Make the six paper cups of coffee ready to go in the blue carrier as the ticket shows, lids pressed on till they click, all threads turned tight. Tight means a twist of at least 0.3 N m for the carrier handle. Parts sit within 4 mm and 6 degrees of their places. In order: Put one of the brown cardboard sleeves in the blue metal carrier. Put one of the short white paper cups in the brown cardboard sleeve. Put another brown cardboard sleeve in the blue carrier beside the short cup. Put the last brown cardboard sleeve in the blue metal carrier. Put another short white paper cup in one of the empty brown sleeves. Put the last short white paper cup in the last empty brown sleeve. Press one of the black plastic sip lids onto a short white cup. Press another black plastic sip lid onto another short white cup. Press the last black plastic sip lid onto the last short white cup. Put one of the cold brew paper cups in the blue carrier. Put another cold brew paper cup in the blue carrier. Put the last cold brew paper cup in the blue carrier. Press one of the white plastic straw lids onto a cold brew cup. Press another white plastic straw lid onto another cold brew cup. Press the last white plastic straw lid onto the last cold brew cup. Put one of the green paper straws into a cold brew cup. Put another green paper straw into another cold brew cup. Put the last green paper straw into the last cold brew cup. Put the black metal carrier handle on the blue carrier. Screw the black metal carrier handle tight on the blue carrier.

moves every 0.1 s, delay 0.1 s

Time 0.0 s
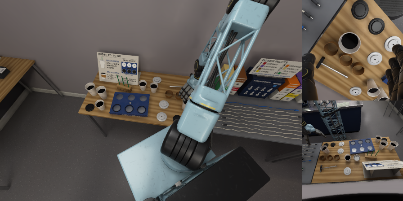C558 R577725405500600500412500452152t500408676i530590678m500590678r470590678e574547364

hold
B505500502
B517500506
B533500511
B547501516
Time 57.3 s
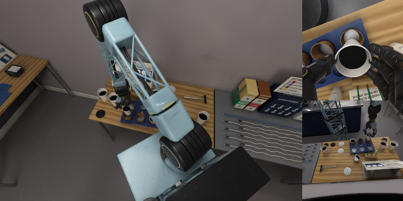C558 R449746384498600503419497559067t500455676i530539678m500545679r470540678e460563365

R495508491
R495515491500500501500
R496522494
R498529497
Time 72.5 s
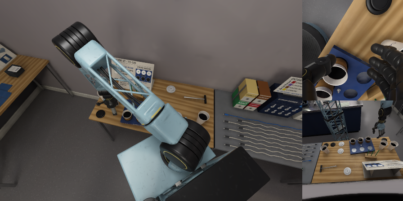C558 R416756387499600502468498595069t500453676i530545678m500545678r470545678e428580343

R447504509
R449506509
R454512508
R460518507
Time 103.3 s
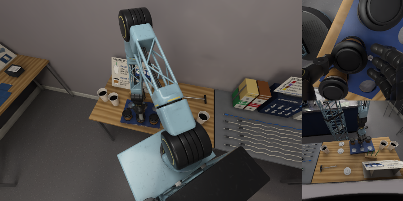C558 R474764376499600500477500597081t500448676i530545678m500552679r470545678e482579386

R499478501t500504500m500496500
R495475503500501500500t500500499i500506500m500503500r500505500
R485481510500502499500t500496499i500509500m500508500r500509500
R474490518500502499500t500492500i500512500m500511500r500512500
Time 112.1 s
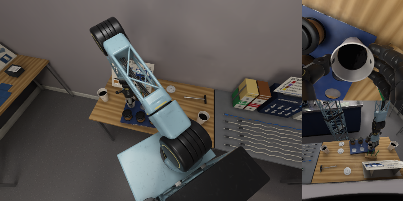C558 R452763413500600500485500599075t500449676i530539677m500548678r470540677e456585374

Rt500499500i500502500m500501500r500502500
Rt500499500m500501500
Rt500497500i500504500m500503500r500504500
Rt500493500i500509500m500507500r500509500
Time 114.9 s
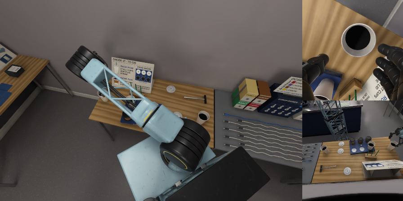C558 R391750434501600499485501599100t500437676i530560678m500561678r470560678e430605356

R491513504
R498510501
hold
hold
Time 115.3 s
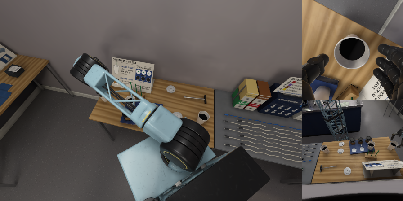C558 R385755436500600500485500599100t500437676i530560678m500561678r470560678e429614357

hold
hold
R500505500
R500512500
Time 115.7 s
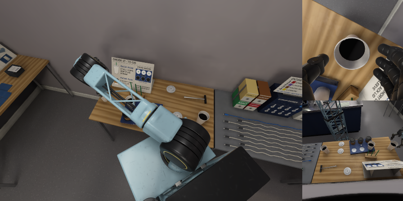C558 R385755436500600500485500599100t500437676i530560678m500561678r470560678e429613357

R501520500
R501523500t500502500i500499500m500499500r500499500e498521499
R500521499t500505500i500495500m500496500r500496500e499520501
R499515499t500509500i500492500m500492500r500492500e499513501
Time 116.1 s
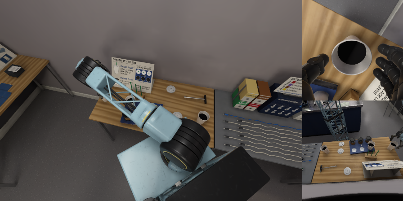C558 R385763436500600500485500599099t500438676i530560678m500561678r470560678e429622357

R500507501t500511500i500489500m500490500r500489500
Rt500509500i500489500m500489500r500489500
Rt500506500i500488500m500488500r500489500
Rt500493500i500488500m500488500r500489500
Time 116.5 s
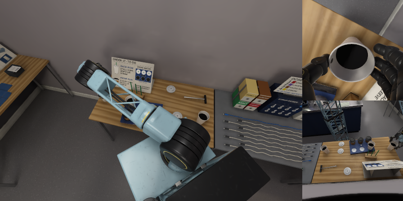C558 R385765436500600500485500599081t500447676i530549678m500551678r470550678e429623357

Rt500498500i500495500m500500499r500494500
Rt500505500i500502500r500502500
Rt500510499i500503499m500502499r500503499
R500500499t500508500m500498500
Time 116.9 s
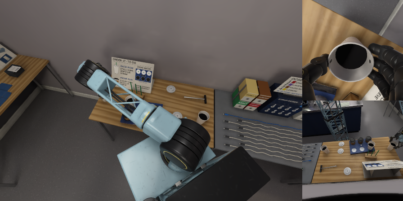C558 R385765436500600500485500599080t500445676i530541678m500548678r470542678e429623357

Rt500506500i500499500m500494500r500499500
R500497500t500505500i500498500m500492500r500498500
R500493500
R500487500r500498500
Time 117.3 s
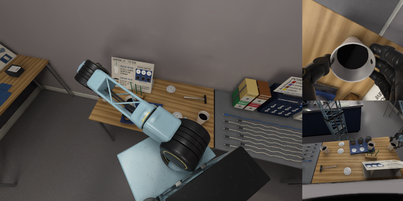C558 R385765436500600500485500599077t500449676i530542678m500549678r470543678e429622357

R500481500t500505499
R500479500i500499500
R500483500
R500489500
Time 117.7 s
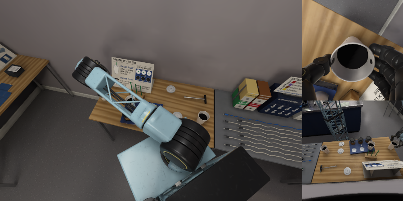C558 R385759436500600500485500599076t500450676i530541678m500548678r470541678e429617357

R501495500
hold
hold
hold
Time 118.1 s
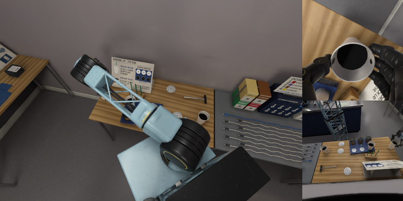C558 R385756436500600500485500599075t500450676i530541678m500548678r470541678e429615356

R500494500t500505500i500498500m500492499r500499500
R501487500
R501477500
R503470499
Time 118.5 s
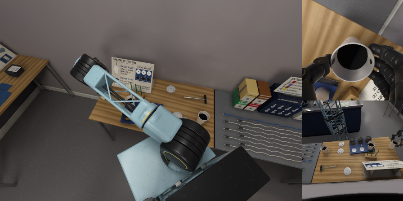C558 R385755436500600500485500599074t500450676i530540678m500548678r470541678e429613356

R507464498
R512460496
R519461495
R524464493500500499500e504459489
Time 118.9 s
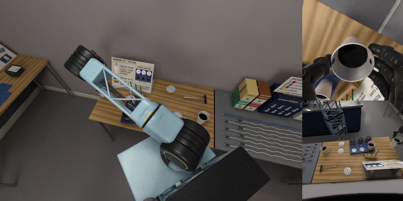C558 R388741435499600500485500599074t500450676i530540678m500547678r470541678e430600354

R532471492500500499500
R536476490
R545483489
R549488487
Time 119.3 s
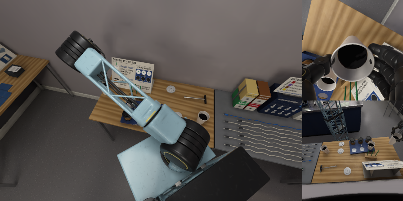C558 R400730432500600501485499599074t500450676i530540678m500547678r470541678e433583351

R553492486
R555495485500500499500
R558496486
R558496485e523475506
